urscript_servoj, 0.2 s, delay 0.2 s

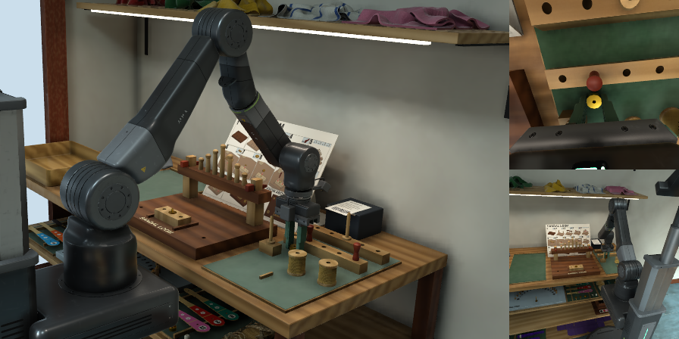R joints 0 50 87 0 43 1, 569 -64 31, 0 0 -100, 0 -100 0, 26. Torso joints 480. Base. Camera -524 -1056 626, 66 70 -26, 73 -68 5
servoj([-0.0045, 0.8788, 1.5175, -0.0042, 0.7435, 0.0088])
rq_move(196)
set_torso([0.480])
set_base([0.000, 0.000, 0.0000])

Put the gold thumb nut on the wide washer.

servoj([-0.0468, 0.7180, 1.5265, -0.0038, 0.8955, 0.0503])
rq_move(254)
